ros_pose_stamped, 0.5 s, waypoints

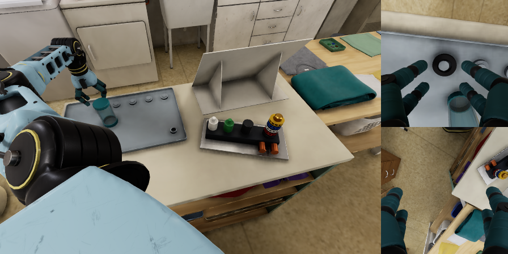R 540 -179 488, 0 0 -100, 0 100 0, 112, tips 19 -66 131, 19 66 131, -19 66 131, -19 -66 131. L 210 745 62, 0 0 -100, 91 -41 0, 46, tips 18 31 131, 19 -31 131, -19 -31 131, -19 31 131. Base. Head 46 52. Camera 105 57 599, 43 44 -79, 72 -69 0
right_pose: {position: {x: 0.5404, y: -0.1786, z: 0.4884}, orientation: {x: 0.000, y: -1.000, z: 0.000, w: 0.001}}
right_gripper: {position: 0.1117}
right_thumb: {thumb_x: 0.0186, thumb_y: -0.0658, thumb_z: 0.1312}
right_index: {index_x: 0.0186, index_y: 0.0657, index_z: 0.1312}
right_middle: {middle_x: -0.0186, middle_y: 0.0657, middle_z: 0.1312}
right_ring: {ring_x: -0.0186, ring_y: -0.0657, ring_z: 0.1312}
left_pose: {position: {x: 0.2097, y: 0.7452, z: 0.0619}, orientation: {x: 0.839, y: 0.544, z: 0.000, w: 0.000}}
left_gripper: {position: 0.0456}
left_thumb: {thumb_x: 0.0183, thumb_y: 0.0307, thumb_z: 0.1308}
left_index: {index_x: 0.0186, index_y: -0.0311, index_z: 0.1307}
left_middle: {middle_x: -0.0186, middle_y: -0.0310, middle_z: 0.1307}
left_ring: {ring_x: -0.0186, ring_y: 0.0309, ring_z: 0.1308}
base: {forward: 0.0000, left: 0.0000, turn_left: 0.000}
head: {pan: 0.806, tilt: 0.907}

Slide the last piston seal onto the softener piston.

right_pose: {position: {x: 0.5405, y: -0.1785, z: 0.4884}, orientation: {x: 0.000, y: -1.000, z: 0.000, w: 0.001}}
left_pose: {position: {x: 0.2099, y: 0.7455, z: 0.0228}, orientation: {x: 0.839, y: 0.544, z: 0.001, w: 0.000}}
left_gripper: {position: 0.0220}
left_thumb: {thumb_x: 0.0183, thumb_y: 0.0178, thumb_z: 0.1309}
left_index: {index_x: 0.0186, index_y: -0.0201, index_z: 0.1307}
left_middle: {middle_x: -0.0186, middle_y: -0.0200, middle_z: 0.1307}
left_ring: {ring_x: -0.0186, ring_y: 0.0189, ring_z: 0.1308}
base: {forward: 0.0001, left: -0.0001, turn_left: 0.000}
head: {pan: 0.804, tilt: 0.907}
